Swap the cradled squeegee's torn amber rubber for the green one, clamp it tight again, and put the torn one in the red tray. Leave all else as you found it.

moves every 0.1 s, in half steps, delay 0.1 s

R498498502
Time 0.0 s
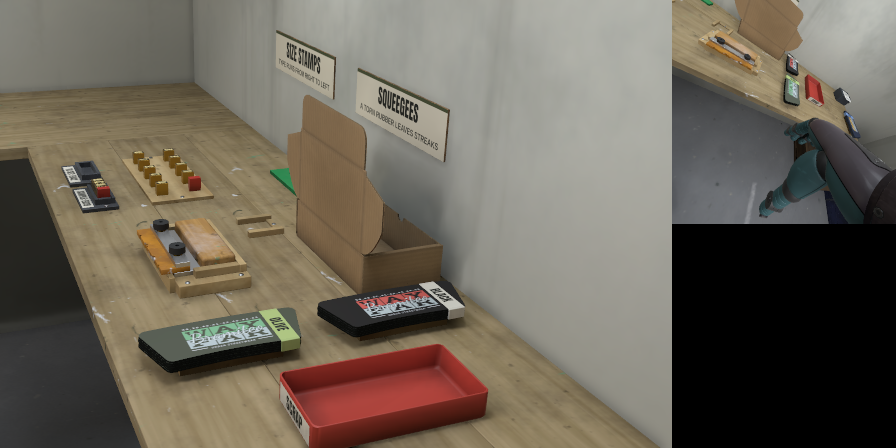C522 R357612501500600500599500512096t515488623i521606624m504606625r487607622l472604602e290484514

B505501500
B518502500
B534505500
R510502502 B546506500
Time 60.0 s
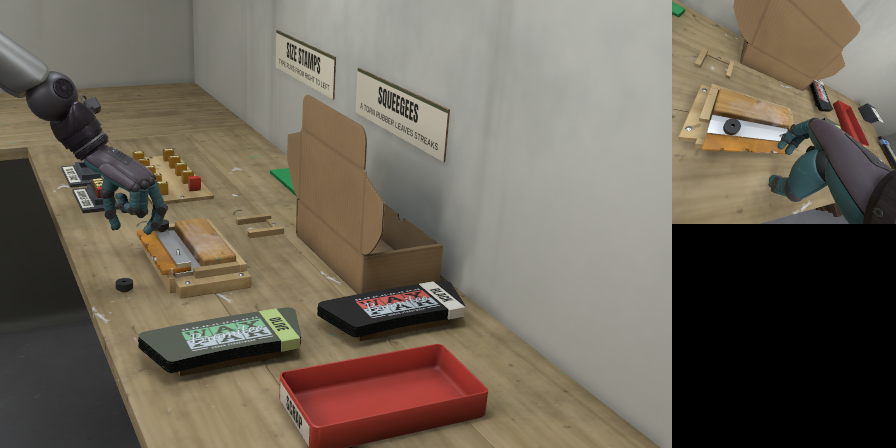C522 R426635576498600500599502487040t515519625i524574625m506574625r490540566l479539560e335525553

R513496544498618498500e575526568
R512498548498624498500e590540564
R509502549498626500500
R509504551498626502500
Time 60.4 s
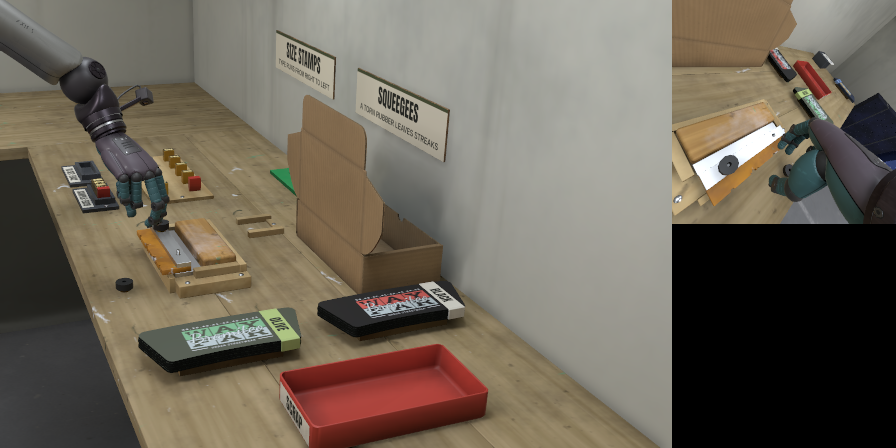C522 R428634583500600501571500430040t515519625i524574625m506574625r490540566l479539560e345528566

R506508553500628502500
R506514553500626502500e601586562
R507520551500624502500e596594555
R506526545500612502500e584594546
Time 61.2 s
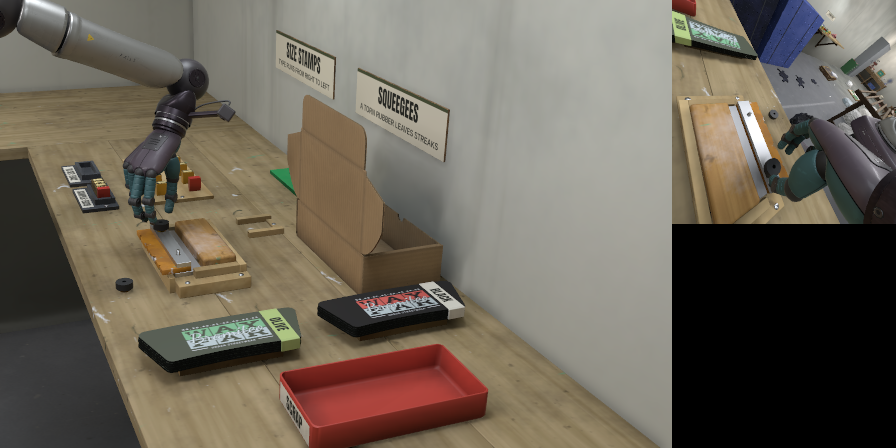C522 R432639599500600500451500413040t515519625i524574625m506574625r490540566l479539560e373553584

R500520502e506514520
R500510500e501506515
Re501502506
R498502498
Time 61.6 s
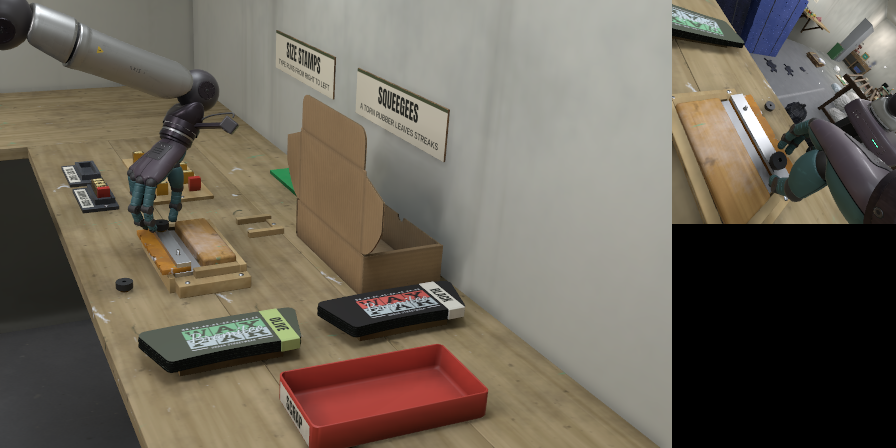C522 R432643600500600499442500419040t515519625i524574625m506574625r490540566l479539560e375556586

hold
hold
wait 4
R499498496
hold
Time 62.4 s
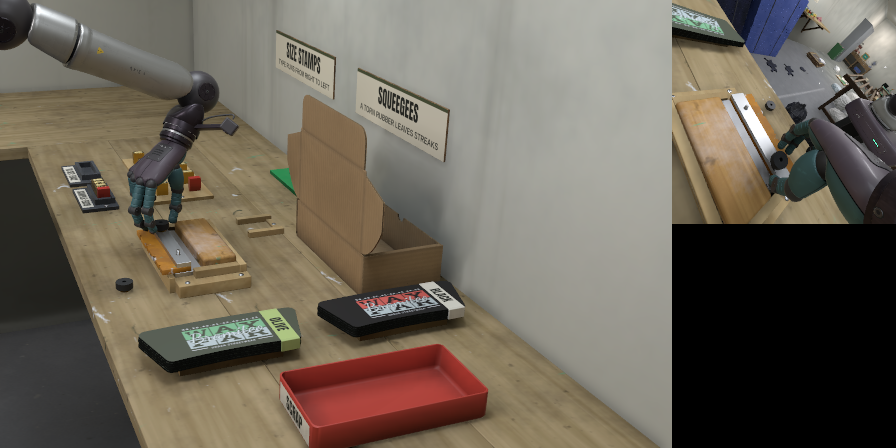C522 R432644600500600500442500419040t515519625i524574625m506574625r490540566l479539560e375556587

hold
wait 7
R497500495t500506500i500495500m500496500
R497500493502498500500
Rt500505500i500495500m500496500
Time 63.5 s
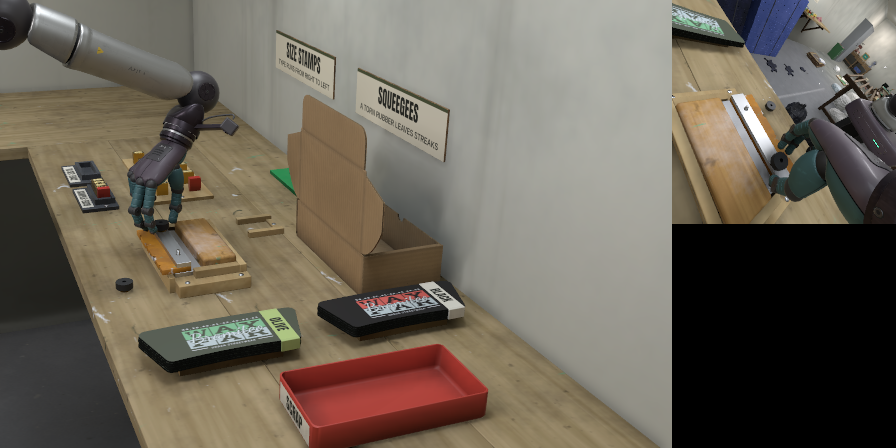C522 R432644599500600500442500419037t515520625i524573625m506573625r490540566l479539560e375556587

R499498496500496500500t500504500i500495500m500496500
R498498498500482498500t500504500i500496500m500496500
R498498498500462498500t500504500i500495500m500496500
R498498498500436500500t499500500i500495500m500496500
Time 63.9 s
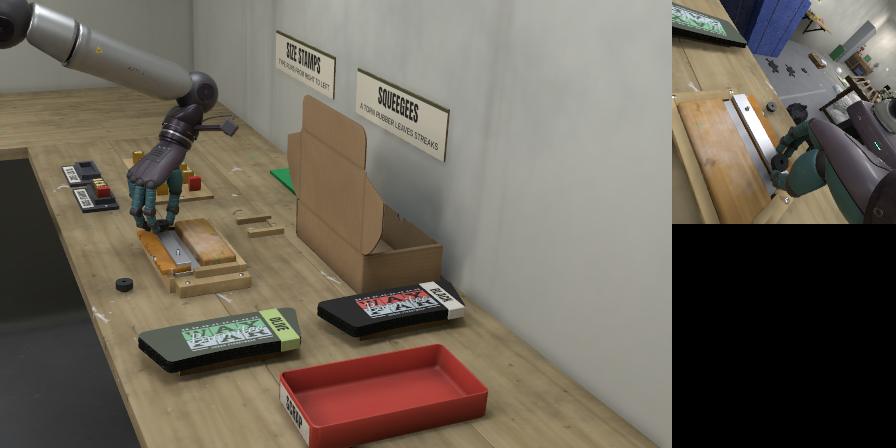C522 R432644599500600500444500417025t515527625i524566625m506567625r490540566l479539560e375555586

R496498499500414500500i500495500m500496500
R496498499500400500500i500499500m500496500e456446486
R496498499500400500500t500505499i500498499m501500500
R498498500500426500500t501513497i499494498m500498499r500500498l500500498
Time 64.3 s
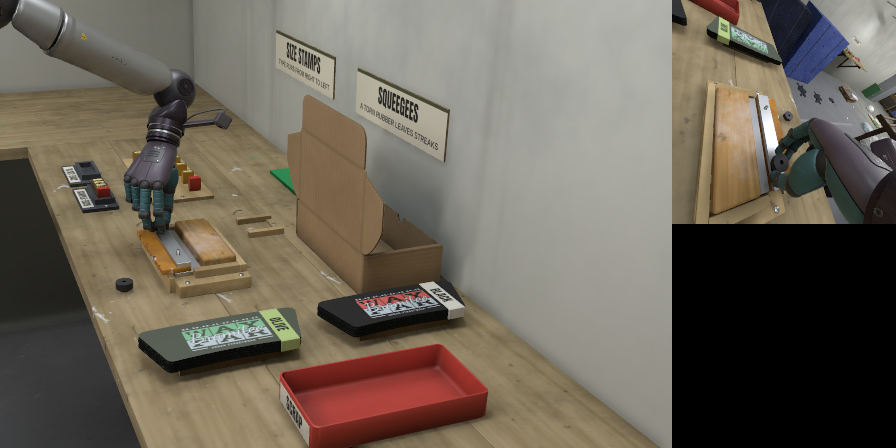C522 R432644599500600500484500401022t515526625i524563626m506563625r490540566l479539560e369548586

Rt502517495i499491497m500496498r500500497
Rt501515496l501500497
Ri498490497m500495498r500500497
Rr500500497l501501497
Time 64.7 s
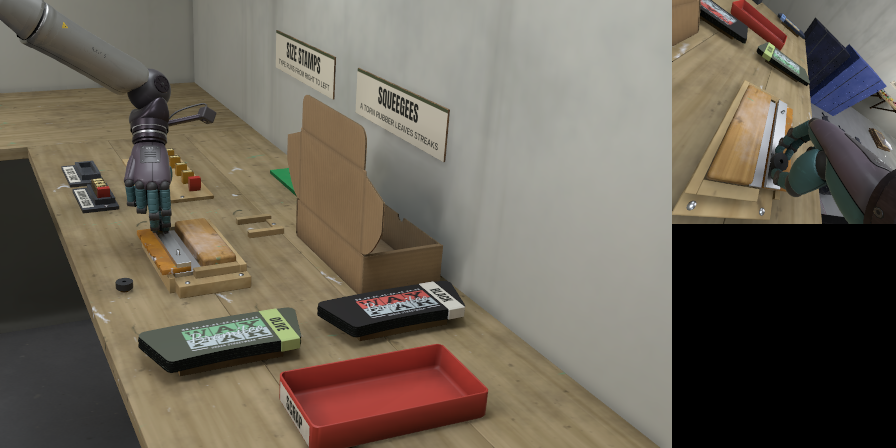C522 R432644599500600500516500401019t515529624i525564626m506563625r490540563l479539557e365543583

hold
R500498498500474500500t502513497r500500497l500500498
R500498498500426498500t502512497m500496498l500500498e466464470
R500496498500382498500i499491498m500497499r500501497l500500498
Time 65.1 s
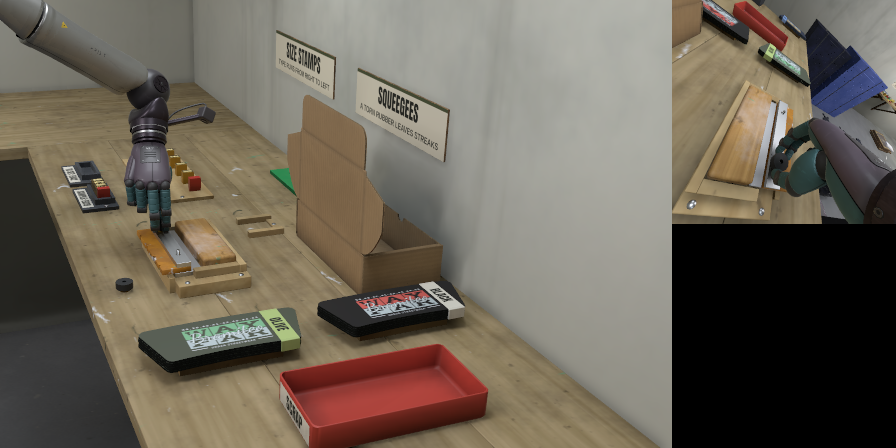C522 R432644599500600500519500402020t515529624i524564626m506562625r490540560l479540554e364542583

R498496498500358500500t502512497l500501498
R496498499500350500500t502512497i499492498e434448428
R496498499500346500500t502513497r500501499l500501499
R494498499500356498500t502515496i498491497m500497498l500501499
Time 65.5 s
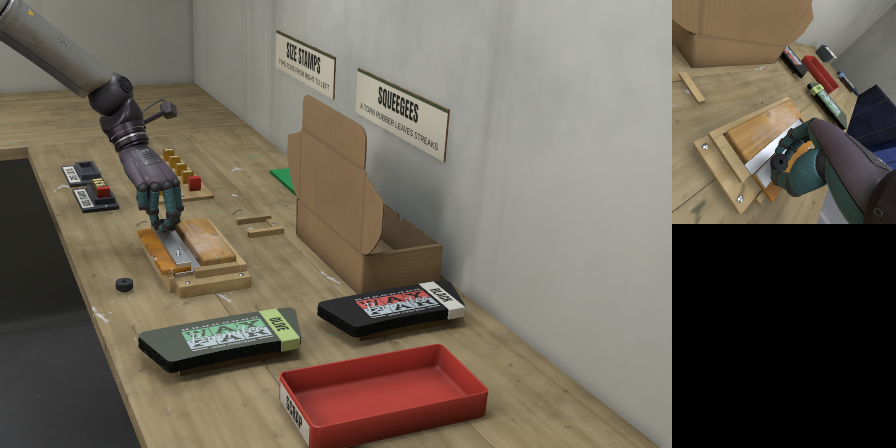C522 R433644599500600500579500439020t516528624i524563626m506562625r490541557l478541552e355534574

R494498499500376498500t502516496i498490497m500496499r500501499
R494500499500396498500t501515496m500496498r500501499e495516394
R496500499502408500500t501514496i498488496r500502499
R498500500502412500500
